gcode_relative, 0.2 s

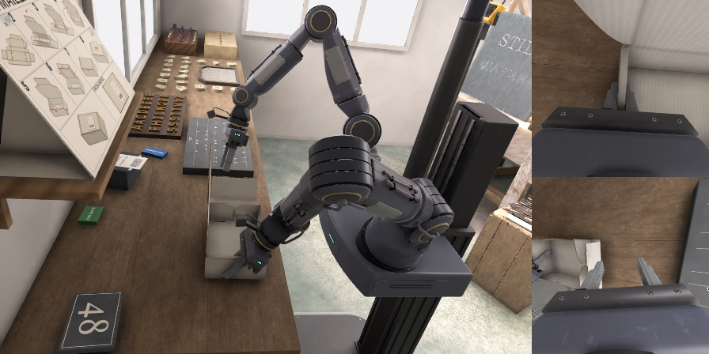R 464 -235 957, 23 39 -89, 9 -92 -38, 62. L 459 142 875, 60 0 -80, -1 -100 -1, 9. Base. Camera 523 842 1584, -15 -84 -52, -99 10 12

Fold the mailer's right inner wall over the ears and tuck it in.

T1 G91 G1 X0.7 Y15.0 Z-16.8 A4.7 B0.7 C-4.2 S61.6
T2 G91 G1 X0.0 Y0.0 Z0.0 A0.0 B0.0 C0.0 S7.9
